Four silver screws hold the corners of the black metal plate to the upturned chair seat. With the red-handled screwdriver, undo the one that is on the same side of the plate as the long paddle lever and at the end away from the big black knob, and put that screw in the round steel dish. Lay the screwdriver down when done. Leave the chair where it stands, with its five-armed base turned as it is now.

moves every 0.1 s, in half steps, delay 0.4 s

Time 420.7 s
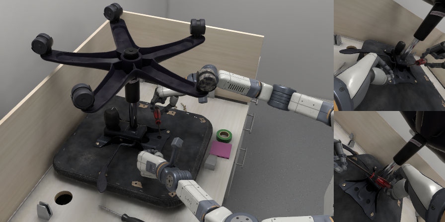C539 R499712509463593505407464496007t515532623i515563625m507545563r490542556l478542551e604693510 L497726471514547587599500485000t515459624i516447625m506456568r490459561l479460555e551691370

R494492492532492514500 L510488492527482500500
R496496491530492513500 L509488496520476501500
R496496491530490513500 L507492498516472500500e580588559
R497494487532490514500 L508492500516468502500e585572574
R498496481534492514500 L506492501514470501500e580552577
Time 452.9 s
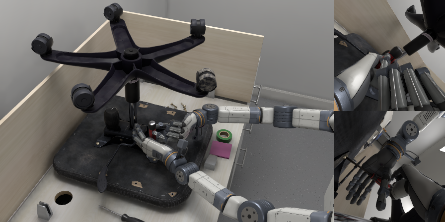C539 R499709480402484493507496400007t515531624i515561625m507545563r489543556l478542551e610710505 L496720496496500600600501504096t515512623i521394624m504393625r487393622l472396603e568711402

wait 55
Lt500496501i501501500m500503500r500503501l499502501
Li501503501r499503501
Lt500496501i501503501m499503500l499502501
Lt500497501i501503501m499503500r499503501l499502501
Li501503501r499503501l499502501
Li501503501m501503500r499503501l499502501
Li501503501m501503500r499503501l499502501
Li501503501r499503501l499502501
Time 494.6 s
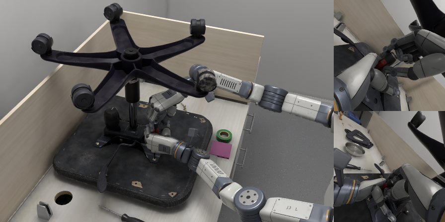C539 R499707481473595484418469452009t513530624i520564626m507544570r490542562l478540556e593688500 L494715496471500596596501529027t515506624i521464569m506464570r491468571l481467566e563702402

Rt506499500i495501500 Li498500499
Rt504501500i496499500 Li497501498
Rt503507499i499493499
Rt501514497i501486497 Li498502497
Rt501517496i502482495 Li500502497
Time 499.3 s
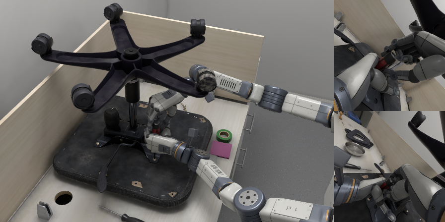C539 R499708481473595484418469452017t515525624i515569626m507544570r490542562l478540556e593688500 L494715496471499596596501529025t515506624i519467569m506464570r491468571l481467566e563703402

Rt500505500 Li500500501
Rt500505500 Li499503499
Rt499500500i500497499
Rt500503498i500492498m500501500
Rt501508497i501488497m500500497r500500497l501500497
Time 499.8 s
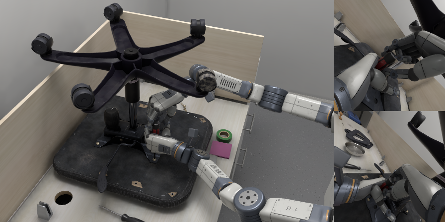C539 R499707481473595484418469452013t515528625i515569626m506543573r490541566l478539559e593688500 L494715496471499596596501529028t515506624i521460571m506464570r491468571l481467566e563703402

R500500500t501504499i501497499m500500502r500500501l500500501
Rt500496501i500506501m500500504r500500503l500500503
Rt500495501m500501506r500500505
Rr500500504l500500503
Rt501498500i498502500m500501504l500500502 L500500500
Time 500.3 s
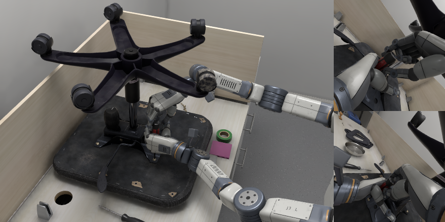C539 R499707481473595484418469452011t515529624i515567625m506543571r490541564l479539558e593688500 L494715496471499596596501529027t515506624i520463570m506464570r491468571l481467566e563703402

Rt502499500r500501502l500500502
Rt502501500i499499500m500501503
Rt501505499i500495499r500500502l500501501
Rt500510499i501489499l500501501
Rt500513498i502487498m499501502r500500501
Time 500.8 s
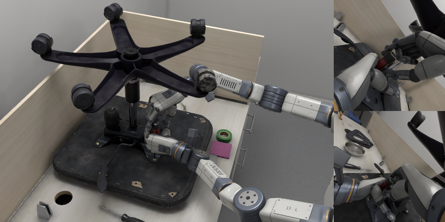C539 R499707481473595484418469452019t515525625i515574626m506544577r490540570l478539563e593688500 L494715496471499596596501529027t515506624i520463570m506464570r491468571l481467566e563703402

Rt498510498i502488498l500500501
Rt496509498
Rt495509498i503490498m500500502r500500501
Rt495510498i505489497
Rt495510499i506490498m500500501
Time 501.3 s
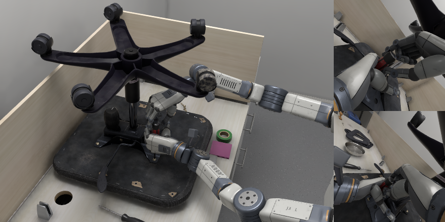C539 R499707481473595484418469452011t517531624i515569626m506544579r490541572l478540565e593688500 L494715496471499596596501529027t515506624i520463570m506464570r491468571l481467566e563703402

Rt495511499i506490498 Li501501499
Rt496512499i505489498
Rt497513499i504489498l500500501
Rt499512498i502490498
Rt495500499i505501500 Li499499501
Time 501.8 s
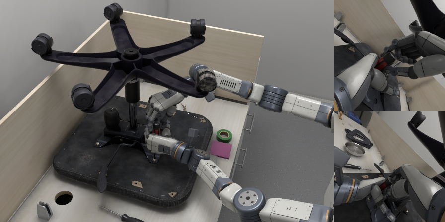C539 R499707481473595484418469452008t511532625i520566626m506544581r490541573l478540565e593688500 L494715496471499596596501529027t515506624i520463570m506464570r491468571l481467566e563703402

Rt494497499i506505501
Rt494495500i505506501
Rt500492501i500508501
Rt509491501i491509500
Rt517491501i484509500
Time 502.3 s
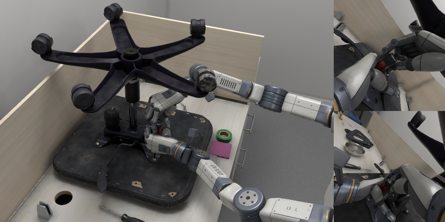C539 R499707481473595484418469452000t501538624i530560625m506545581r490541573l478540566e593688500 L494715496471499596596501529027t515506624i520464570m506464570r491468571l481467566e563703402

Rt517494500i484505500
Rt511500499i490499499
Rt505507498i496492499
Rt503513497i500487498 Lt500501500
Rt499513497i501488498
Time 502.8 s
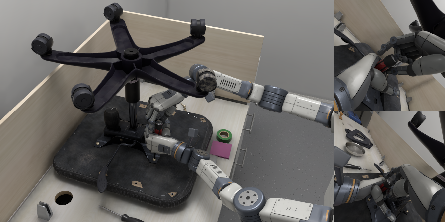C539 R499707481473595484418469452015t506528626i525572626m506545581r490541573l478540566e593688500 L494715496471499596596501529027t515506624i520463570m506464570r491468571l481467566e563703402

Rt499510498 Lt500500501
Rt498508499i502496499
Rt499506499i504497499 Lt500499500
Rt497507499i505497499
Rt497507499i506496499
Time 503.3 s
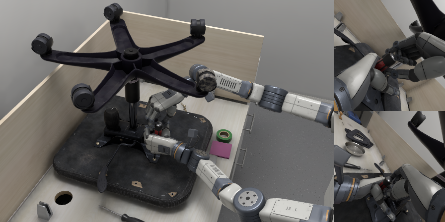C539 R499707482473595484418469452006t514532624i516562625m506545581r490541573l478540566e594688500 L494715496471499596596501529028t515507624i520463570m506464570r491468571l481467566e563703401

Rt496507500i505496500 Lt499506498
Rt497506501i505495500
Rt497505501i503494500 Lt503503499
Rt493493501i506504501 Lt503499500
Rt492492500i507506501 Lt503499501
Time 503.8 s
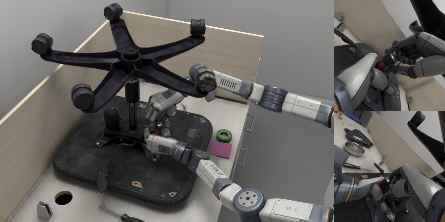C539 R499707482473595484418469452000t509540623i521560624m506545581r490541573l478540566e593688500 L494715496471499596596501529027t515506624i520463570m506464570r491468571l481467566e563703401

Rt491493500i507507501 Lt503502500
Rt496494500i502506500 Lt500502499
Rt505492500i495508500 Lt493501499
Rt514491501i487509500 Lt490500499
Rt518492500i483507500
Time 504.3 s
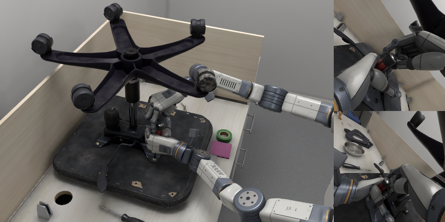C539 R499707481473595484418469452001t501538625i530561626m505545581r490541573l478540566e593688500 L494715496470499595595501530032t517511623i520463570m506464570r491468571l481467566e563703402

Rt514497500i487502500 Lt495499500
Rt508504499i494495500 Lt498500500
Rt503511498i499489499
Rt502514497i501487498
Rt499512498i501490498
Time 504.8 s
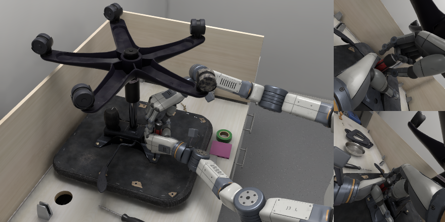C539 R499707481473595484418469452017t509527625i521573626m505545581r490541573l478540566e593688500 L494715496471499596596501529034t510513622i520463570m506464570r491468571l481467566e563703402

Rt498509498i502495498
Rt497508498i503495498
Rt496509498i505494498
Rt496510499i506493499
Rt495511499i506493499 Li501501499
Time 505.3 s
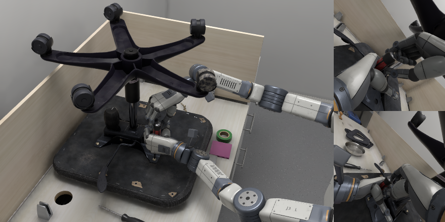C539 R499707481473595484418469452007t515532624i515563625m506545581r490541573l478540566e594688500 L494715496471499596596501529034t508513622i520463570m506464570r491468571l481467566e563703401

Rt497511499i504492499
Rt499511499i503492498
Rt500509499i501492499
Rt495496500i505504501
Rt494493500i507507501 Lt505500500i499500500
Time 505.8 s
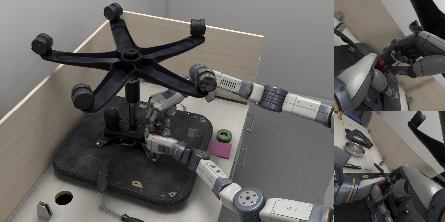C539 R499707481473595484418469452003t507535625i523562625m506545581r490541573l478540566e593688500 L494715496471499596596501529034t508513622i520463570m506464570r491468571l481467566e563703402

Rt494492500i506508501
Rt501491501i499509501
Rt510490501i489509500 Lt497500500
Rt517491501i483508500 Lt494500499
Rt516495500i485504500
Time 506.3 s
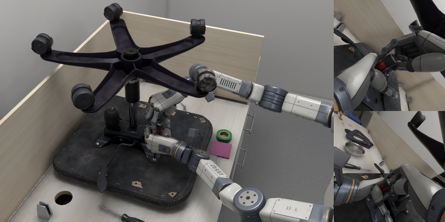C539 R499707481473595484418469452000t500538624i530561626m506545581r490541573l478540566e593688500 L494715496471499596596501529033t508513622i520464570m506464570r491468571l481467566e563703402

Rt510501499i492498499
Rt505509498i498491499
Rt503513498i501487498 Lt502500500
Rt499513498i501489499 Lt501500500
Ri501493499 Lt499500500
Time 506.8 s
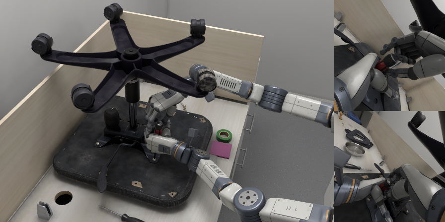C539 R499707481473595484418469452019t513525625i516574626m506545581r490541573l478540566e593688500 L494715496471499596596501529033t507512621i520464570m506464570r491468571l481467566e563703402

Rt499507498i501497499
Rt499505499i502498499
Rt499505499i503498499
Rt498505499i504498499
Rt498505499i504497499
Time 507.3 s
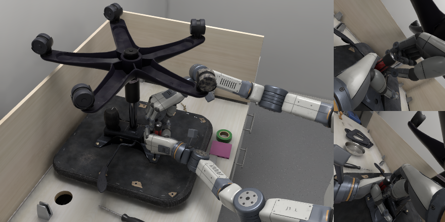C539 R499707482473595484418469452003t513534624i516561625m506545581r490541573l478540566e594688500 L494715496471499596596501529033t507512621i520464570m506464570r491468571l481467566e563703401

Rt498505500i504497500
hold
Rt501500501i502500500
Rt498494501i502505501
Rt495488501i504511501
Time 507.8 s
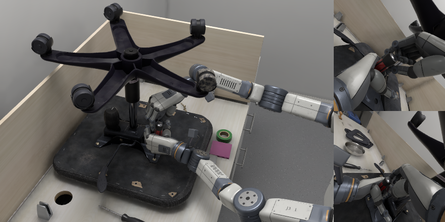C539 R499707482473595484418469452000t509539623i521559624m506545581r490541573l478540566e593688500 L494715496471499596596501529033t506512621i520464570m506464570r491468571l481467566e563703401

Rt494488501i504511501
Rt499490501i501509501
Rt505493501i495506501
Rt510495500i490504500
Rt510497500i490502500
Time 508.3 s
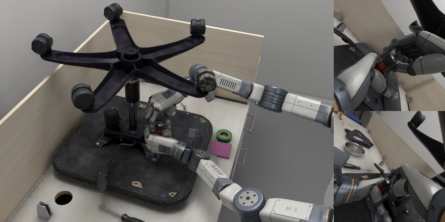C539 R499707481473595484418469452003t506536624i525563625m506545581r490541573l478540566e593688500 L494715496471499596596501529033t506512621i520464570m506464570r491468571l481467566e563703402

Rt499500500i500499500m500500499
Rt503497500i498498500m501499494r500499495l500499496
Rt503497499i497498499r500499494l501500494
Ri497499499r500499494l501500495
Rt503499499i498499499m500500498r500500497l501500497
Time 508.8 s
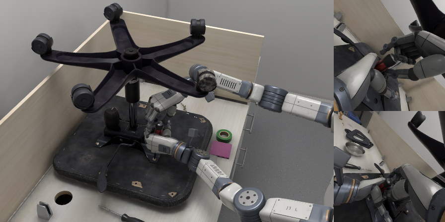C539 R499707481473595484418469452019t511525625i518574626m506545581r490541573l478540566e593688500 L494715496471499596596501529033t506512621i520464570m506464570r491468571l481467566e563703402

Rt502499500i499500500
Rt501500500
hold
R502494499500508502500
R507488498500518502500
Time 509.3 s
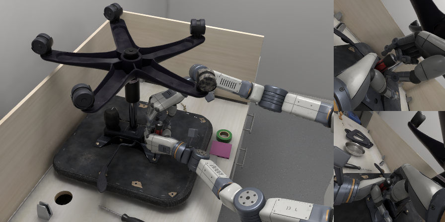C539 R499707481473595484418469452021t515521624i515572625m506544574r490540566l479539560e593688500 L494715496471499596596501529033t506512621i520464570m506464570r491468571l481467566e563703402

R509486498500522502500
R507488498497522503500
R505494495497524503500
R505496497500524502500
R505496497500522502500
R505498497500522502500
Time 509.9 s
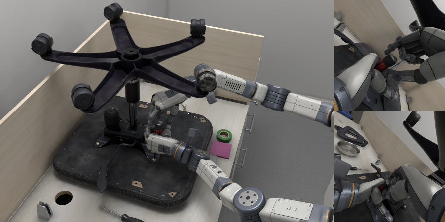C539 R500705481470595488413467463022t515521624i515572625m506544574r490540566l479539560e596689503 L494715496471499596596501529033t506512621i520464570m506464570r491468571l481467566e563703402

R505500497500522502500
R504498499499522504500
R502498499498514501500
hold
hold
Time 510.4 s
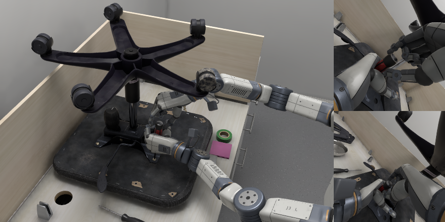C539 R501704480466594494408465482022t515521624i515572625m506544574r490540566l479539560e600691506 L494715496471499596596501529033t506512621i520464570m506464570r491468571l481467566e563703402

hold
Rt500505500i500495500
hold
R500502500i500495500
Rt499504500i500495500
Ri500495500
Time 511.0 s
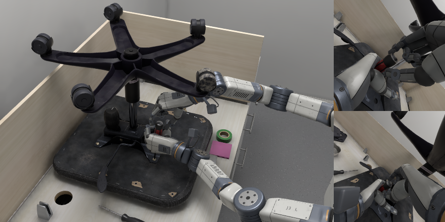C539 R501704480464593496407464490020t515522624i515571625m506544574r490540566l479539560e600692506 L494715496471499596596501529033t506512621i520464570m506464570r491468571l481467566e563703402

Rt500504500i501494500
Rt501502499i501496499
Rt501507498i501492497m500500498r500500498l500500498
Rt501509498i501491497m500500497r500500497
Rt501511497i501490497m500500497r500500497l501500497
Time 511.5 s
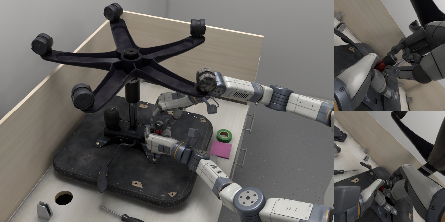C539 R501704480464593496407464490013t515527624i515565626m506544574r490540566l479539560e600692506 L494715496471499596596501529033t506512621i520464570m506464570r491468571l481467566e563703402

Rm500500497r500500497
Rm500500497r500500497l501500497
Rm500500497r500500497
Rt501511497i502490497m500500497r500500497l500500498
Ri502489497m500500497r500500497l500500498
Rt501512497m500500497l500500498
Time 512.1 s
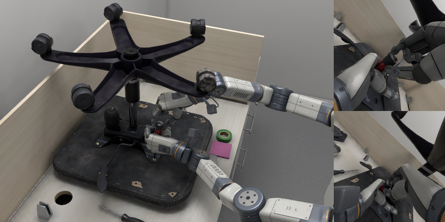C539 R501704480464593496407464490011t515528624i515564625m506544570r490540562l479539557e600692507 L494715496471499596596501529033t506512621i520464570m506464570r491468571l481467566e563703402

Rm500500497r500501498l500501498
R500502500i502488497m500500497
Rl500501499
Rt501513497m500501498r499501499l500501499
Ri501487496
Rr499501499l500501499
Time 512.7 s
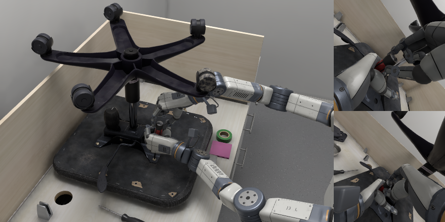C539 R501704480464593496407464490011t515528624i516564625m507544565r491540558l479540553e600692506 L494715496471499596596501529033t506512621i520464570m506464570r491468571l481467566e563703402

Rt501513496i502486495r500502499
R500502500t501514496
hold
R500502500i502486495
Rt501515496i502485495
hold
R500504500
Ri503484495
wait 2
Lt503502501i500501504m500501504r500501502l501500502
Lt504497502
Lt504494503i500501504
Lt504492502i500502503
Lt504493502
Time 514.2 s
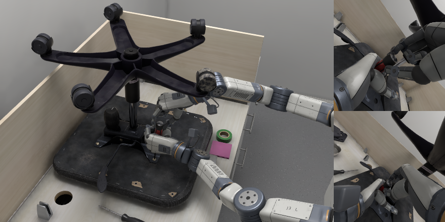C539 R502704480464593496407464490010t515529624i516564625m507545562r490543556l478542551e601692507 L494715496471499596596501529033t506512621i520464570m506464571r491468571l481467566e563703402

Lt504496501
Lt504495502
Lt503498501
Lt503502500
Lt502510497
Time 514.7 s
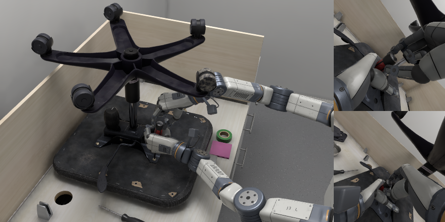C539 R502704480464593496407464490010t515530624i516564625m507545562r490543556l478542551e601692507 L494715496471499596596501529025t512506624i520467576m506465574r491469573l481467568e563703402

Lt501516495
Rt502515496 Lt502515495
Lt502511496
Lt500507496
Lt497498500
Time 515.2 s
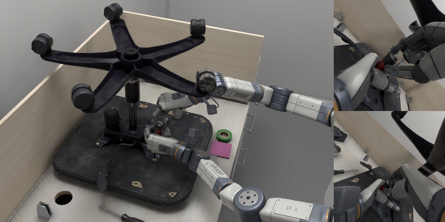C539 R502704480464593496407464490010t515530624i516564625m507545562r490543556l478542551e601692507 L494715496470499596596501530026t516507625i520467576m506465574r491469573l481467568e563703402

L501500502t494490503
Lt499477508
Lt506476507
Lt506475505
Lt504487502
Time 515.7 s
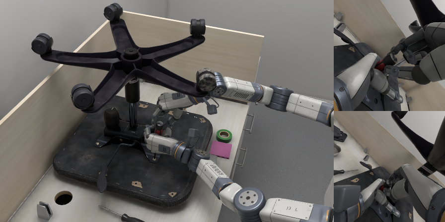C539 R502704480464593496407464490010t516530624i516564625m507545562r490543556l478542551e601692507 L494715496471499596596501529041t517522619i520467576m506465574r491469573l481467568e563703402

R498502500 L498500500500498500500t502505499
R496502501 L498500500500494500500t501512498
R494504501 L498500500500492498500t501513497
R494504501 L500502498499490498500t501515496
R492504500 L500502498498490500500t495513496
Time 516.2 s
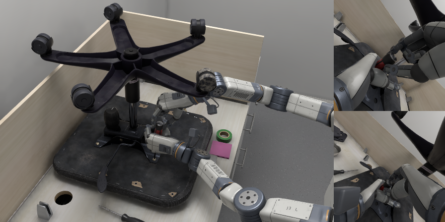C539 R502704480464593496407464490010t516530624i516564625m507545562r490543556l478542551e601692507 L494715496471499596596501529012t519493627i520467576m506465574r491469573l481467568e563703402

R492504500 L500502500500490500500t494507498
L500500500500492500500t495501500
Lt498498501
L500500502
hold
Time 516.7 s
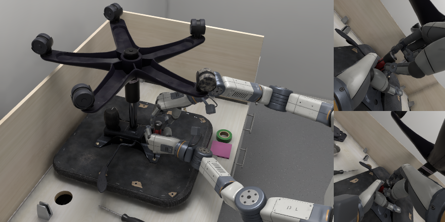C539 R500704480464593496407464490010t516530624i516564625m507545562r490543556l478542551e600692506 L494715496464500593593500536031t520512623i520467576m506465574r491469573l481467568e564703403

hold
R500500500500500500500 L500500500
hold
hold
hold
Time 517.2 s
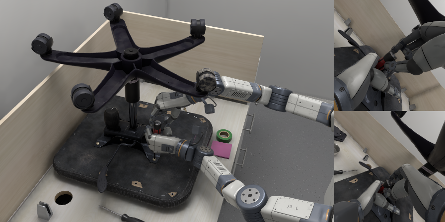C539 R500704481464593496407464490010t516530624i516564625m507545562r490543556l478542551e599692506 L494715496461500592592500539031t515512623i520467576m506465574r491469573l481467568e565703405

hold
R496502499 L498502500500498500500
R494502499 L498502500500494500500
R494504499 L498502500500492500500
R492504498 L500502500500494498500
R492504498 L501502502500496498500i500500501
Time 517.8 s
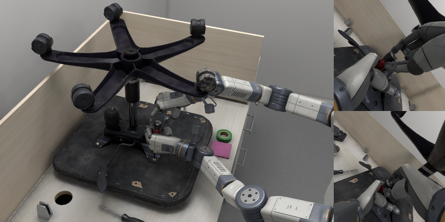C539 R500704481465594496407465490010t516530624i516564625m507545562r490543556l478542551e599691506 L493715495460500592592500540031t515512623i520467576m506465574r491469573l481467568e565703405

R492506498500500502500
hold
hold
Rt504516496i502484495
Li500500499
